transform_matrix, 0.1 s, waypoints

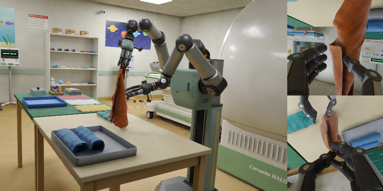R 591 -31 1191, 22 0 -97, 25 97 6, 0, tips 0 -8 144, 23 -2 143, 0 10 149, -23 -4 144. L 527 -56 1006, 90 -29 -31, 31 95 1, 34, tips 0 27 145, 23 -26 146, 0 -25 147, -23 -25 146. Base. Camera 1292 1311 1233, -53 -83 -15, -84 53 5
right matrix: -0.943 0.246 0.225 0.591 0.253 0.967 0.003 -0.031 -0.217 0.059 -0.974 1.191; gripper: 0.000; thumb: 0.000 -0.008 0.144; index: 0.023 -0.002 0.143; middle: 0.000 0.010 0.149; ring: -0.023 -0.004 0.144
left matrix: -0.297 0.309 0.904 0.527 0.104 0.951 -0.291 -0.056 -0.949 0.007 -0.315 1.006; gripper: 0.034; thumb: 0.000 0.027 0.145; index: 0.023 -0.026 0.146; middle: 0.000 -0.025 0.147; ring: -0.023 -0.025 0.146
base: 0.000 0.000 0.000

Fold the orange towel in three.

right matrix: -0.943 0.246 0.225 0.591 0.253 0.967 0.001 -0.031 -0.217 0.058 -0.974 1.191; thumb: 0.000 0.002 0.139; index: 0.023 -0.002 0.144; middle: 0.000 -0.003 0.144; ring: -0.023 -0.004 0.143
left matrix: -0.305 0.320 0.897 0.532 0.107 0.947 -0.301 -0.058 -0.946 0.004 -0.323 1.006; index: 0.023 -0.025 0.146; middle: 0.000 -0.024 0.146
